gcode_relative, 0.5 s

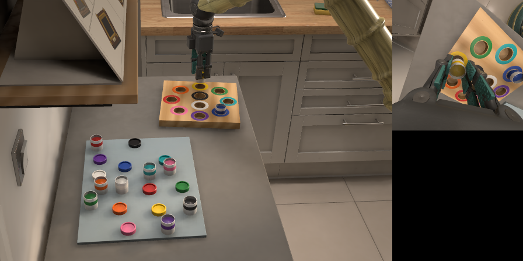R 506 -840 947, 0 0 -100, 0 100 0, 31. Camera 1083 715 1833, -28 -78 -56, -95 32 3

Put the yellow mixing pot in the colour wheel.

G91 G1 X-0.6 Y-0.7 Z-20.4 A0.0 B0.0 C0.0 S0.3
